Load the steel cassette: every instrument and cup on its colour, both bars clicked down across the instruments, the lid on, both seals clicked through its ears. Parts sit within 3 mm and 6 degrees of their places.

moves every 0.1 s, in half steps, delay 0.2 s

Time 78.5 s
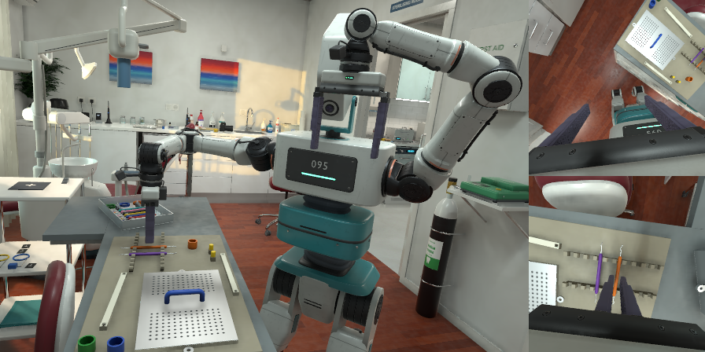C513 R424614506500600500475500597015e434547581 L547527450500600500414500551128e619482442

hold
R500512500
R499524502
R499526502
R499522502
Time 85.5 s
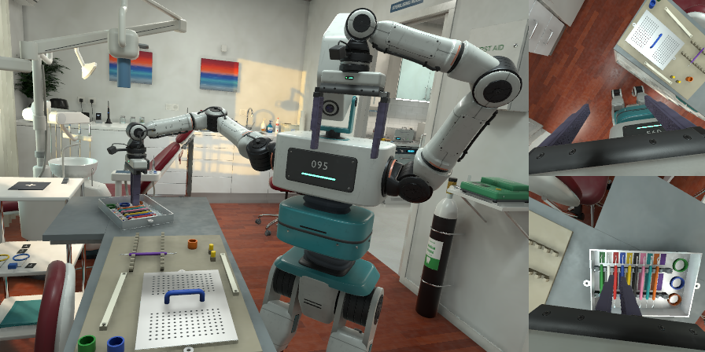C513 R395607562499600501450499586015e456525603 L547527450500600500414500551128e619482442

R546500397498512499500
R548502398498512499500
R548500398498512499500
R548500398498512499500
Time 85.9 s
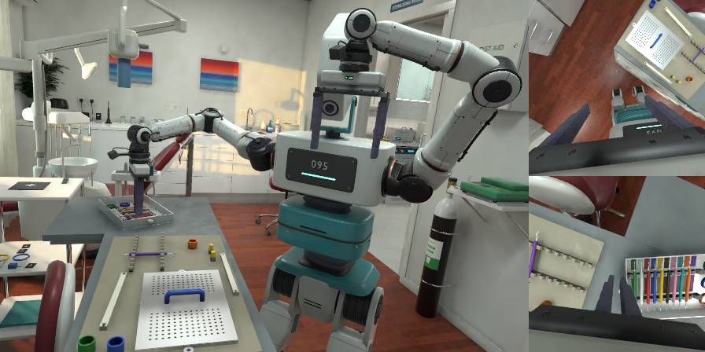C513 R405607539499600501458499591015e450529598 L547527450500600500414500551128e619482442

R548500398498512499500
R548500398498514499500
R547500400498514499500
R546502402500512500500
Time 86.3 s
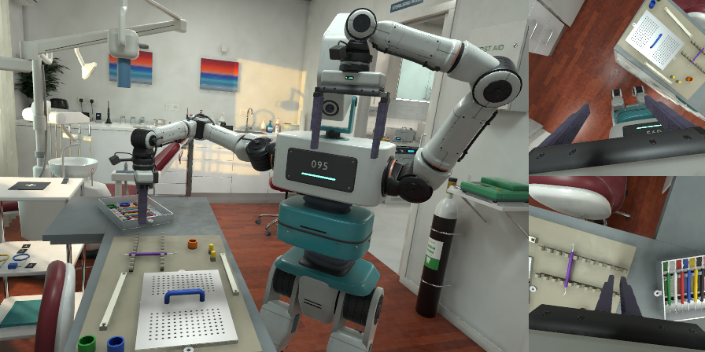C513 R415607520500600501465499594015e439538588 L547527450500600500414500551128e619482442

R542512408500510500500
R536524421498510499500
R523530451
R510530480
